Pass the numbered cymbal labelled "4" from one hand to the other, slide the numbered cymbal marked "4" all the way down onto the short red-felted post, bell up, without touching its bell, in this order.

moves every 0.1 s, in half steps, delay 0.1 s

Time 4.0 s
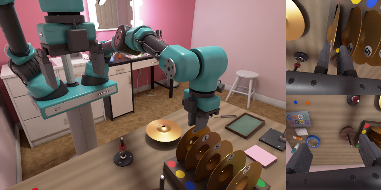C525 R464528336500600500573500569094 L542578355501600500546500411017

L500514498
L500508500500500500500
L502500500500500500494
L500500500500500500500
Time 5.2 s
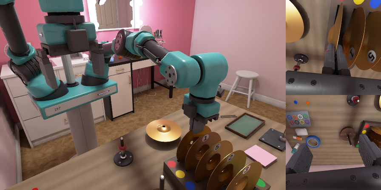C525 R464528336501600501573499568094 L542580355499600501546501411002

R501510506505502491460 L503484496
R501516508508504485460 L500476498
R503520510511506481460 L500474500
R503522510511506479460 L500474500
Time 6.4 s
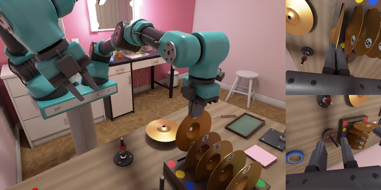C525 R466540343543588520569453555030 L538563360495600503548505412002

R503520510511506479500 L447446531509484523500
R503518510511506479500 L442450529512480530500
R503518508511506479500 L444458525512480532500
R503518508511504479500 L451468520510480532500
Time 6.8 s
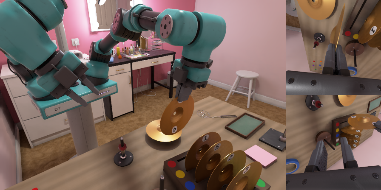C525 R467544345558578525563438547030 L526553366473596508557523421002

R501520510513504480500 L457476517510480532500
R501520510511506479500 L466486514510480532500
R501518510511506481500 L470494510510478530500
R503516510511504481500 L475502509510478530500
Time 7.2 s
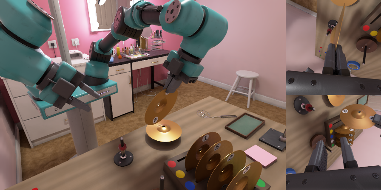C525 R467548348568568528556427540030 L519551368454588509561539431002

R501518508511504479500 L479508505510478532500
R501518510511504479500 L484512502508480531500
R501520510513506480500 L486514502508480531500
R501518510513506480500 L490514503510478532500
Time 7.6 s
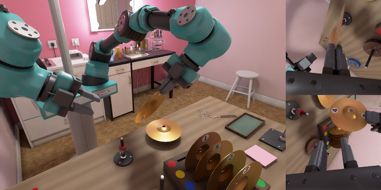C525 R468552350579554530545416531030 L515553369434575505560557444002

R501518508511504479500 L490516501510478532500
R501518508511504479500 L488516500510480532500
R501518510511504479500 L488514500510480532500
R501518510511506479500 L490514501510480532500
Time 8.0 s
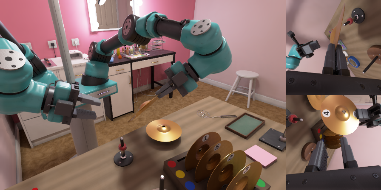C525 R468556352588536531530407521030 L512556369416554497551576460002

R501516508511506479500 L492514501510480530500
R499518508513504480500 L490514501510482530500
R499516510511504479500 L490512501510482532500
R499518508511506479500 L490512501512482532500
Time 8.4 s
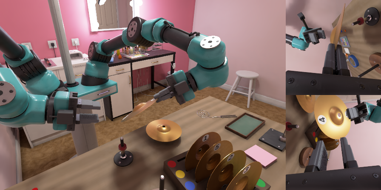C525 R468560354594519529516402512030 L509559369407534487536589473002

R501518508511506479500 L492512501512480532500
R499518508511506479500 L492512499510482530500
R499516508511504479500 L494512499510482530500
R499518508511504479500 L494514501512482532500
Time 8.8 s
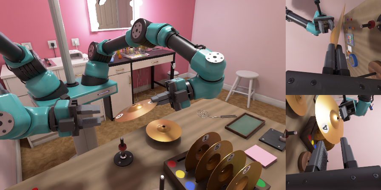C525 R468564356596502526501400504030 L508562369404514476518597485002

R499516508511506479500 L494512501512482532500
R499514508510504483500 L494514499512482532500
R499510506506502489500 L494512499510484530500
R500506502503502494500 L496510499509486523500
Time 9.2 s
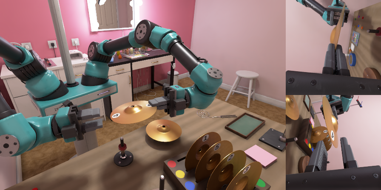C525 R468566357597490523491400498030 L506565369406496465499600493002

L496506501506490517500
L498504500503496510500
hold
hold
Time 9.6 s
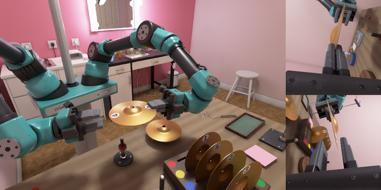C525 R468566357597489523490401498030 L506566369409489461490599496002

hold
R510498501
R522496503
R531494506
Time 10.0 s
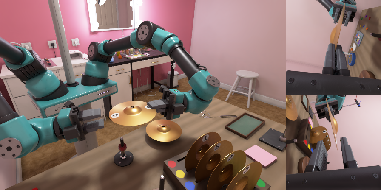C525 R470566357597489523490401498030 L506566369409490461490599496002

R538494505500500500484
R542492506
R540492505
R531494506
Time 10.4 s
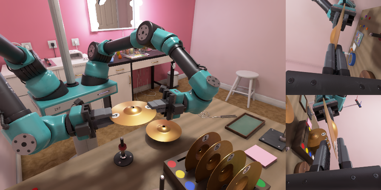C525 R479564359597489523490401498014 L506566369409490461491599496002

R522496503
R512498502
hold
R500500500
